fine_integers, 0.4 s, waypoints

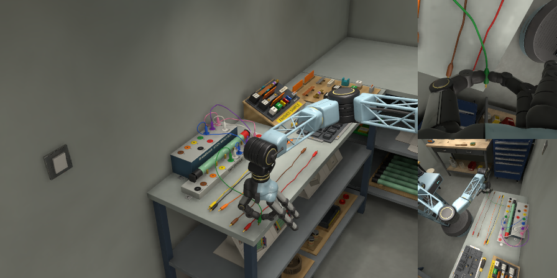R 653 254 32, 1 -1 -100, -97 -25 0, 4, tips 0 -16 158, 30 119 162, 0 11 160, -30 120 161. Base. Camera 141 1331 1099, 46 -71 -52, -86 -51 -7
65251,25363,3214,24783,-19261,170,382,0,-1611,15793,3034,11885,16206,0,1102,16011,-3034,12002,16121,0,0,0

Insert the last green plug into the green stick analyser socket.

65166,25356,3877,24766,-19255,149,0,0,-805,15402,3034,11305,16601,0,-103,15327,-3034,11479,16473,-10,-1,-1
